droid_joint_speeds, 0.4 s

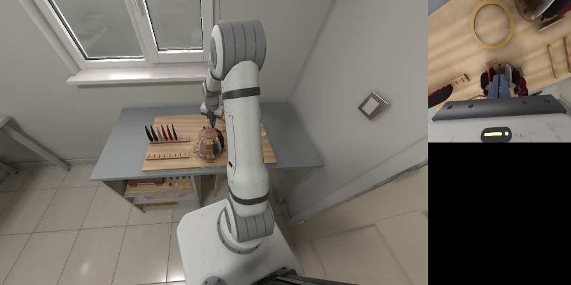R joints 8 30 108 -3 40 -149, 567 -81 159, 3 -4 -100, -61 -79 1, 2. Torso joints 516. Base. Head -20 52. Camera -6 124 760, 58 -22 -78, -35 -94 0

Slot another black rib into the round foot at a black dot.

[-0.02, -0.04, 0.08, -0.06, -0.10, 0.07, 1.00, 0.000, 0.000, 0.000, 0.000, 0.00, 0.00]
